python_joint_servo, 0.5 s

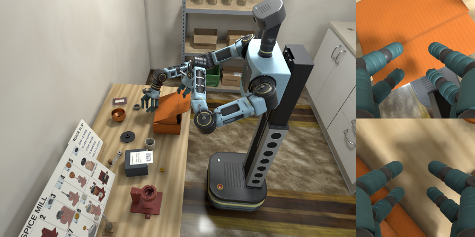R joints 58 6 -53 49 56 -60 69, 658 -11 881, 34 40 -85, 77 -64 0, 28, tips 19 -22 131, 19 22 131, -19 22 131, -19 -22 132. L joints 66 22 -62 116 59 -104 144, 435 8 1041, 30 -15 -94, -44 -90 0, 28, tips 19 22 131, 19 -22 131, -19 -22 131, -19 22 131. Torso joints 731. Base. Camera 375 1048 1862, 6 -71 -70, -100 -9 0
right.servo_j([1.011, 0.112, -0.926, 0.861, 0.980, -1.048, 1.205])
right.gripper.move(0.028)
right.move_thumb(0.019, -0.022, 0.131)
right.move_index(0.019, 0.022, 0.131)
right.move_middle(-0.019, 0.022, 0.131)
right.move_ring(-0.019, -0.022, 0.132)
left.servo_j([1.154, 0.387, -1.086, 2.033, 1.031, -1.817, 2.509])
left.gripper.move(0.028)
left.move_thumb(0.019, 0.022, 0.131)
left.move_index(0.019, -0.022, 0.131)
left.move_middle(-0.019, -0.022, 0.131)
left.move_ring(-0.019, 0.022, 0.131)
torso.move(0.731)
base.move(0.000, 0.000, 0.000)

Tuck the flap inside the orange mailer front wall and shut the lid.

right.servo_j([1.011, 0.112, -0.926, 0.862, 0.980, -1.049, 1.206])
right.gripper.move(0.027)
right.move_middle(-0.019, 0.023, 0.132)
right.move_ring(-0.019, -0.023, 0.132)
left.servo_j([1.058, 0.449, -1.167, 2.177, 0.881, -1.728, 2.559])
left.gripper.move(0.015)
left.move_thumb(0.019, 0.014, 0.131)
left.move_index(0.019, -0.016, 0.131)
left.move_middle(-0.019, -0.014, 0.131)
left.move_ring(-0.019, 0.014, 0.131)
base.move(0.000, 0.000, -0.001)
